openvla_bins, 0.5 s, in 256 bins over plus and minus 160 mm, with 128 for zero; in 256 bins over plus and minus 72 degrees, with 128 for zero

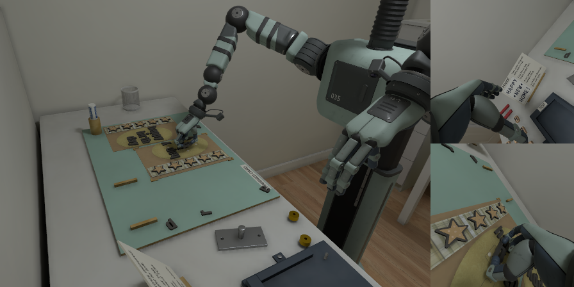R -106 9 1061, -5 86 50, -80 27 -54, 19, tips 14 17 91, 14 60 92, 6 37 53, -9 36 46. L 199 40 421, -5 86 51, 87 -21 44, 81, tips 13 10 103, 18 -89 104, 3 -89 105, -11 -90 102. Base. Camera 584, 5 -86 -50

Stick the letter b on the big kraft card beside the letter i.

126 140 135 128 139 134 12 128 128 128 128 128 128 128 128 128 128 128 128 128 128 128 128 128 128 255 128 128 128 128 128 128 128 128 128 128 128 128 128 128 128
